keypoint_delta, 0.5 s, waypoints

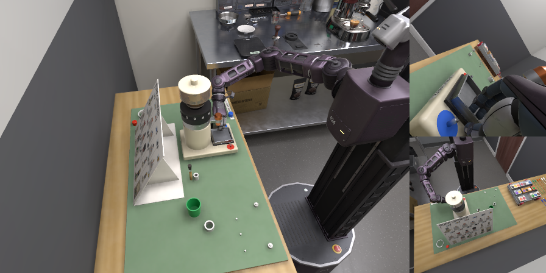R 52 808 818, -16 92 -36, 20 -33 -92, 12, tips 13 29 104, 20 53 105, 5 54 105, -8 36 49, -19 35 44. Base. Camera 1665, -2 73 69, 100 2 0

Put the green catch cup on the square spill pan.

R500499499499500504501498495t500497500i500500500m500499500r500499506l500498505 B500500500
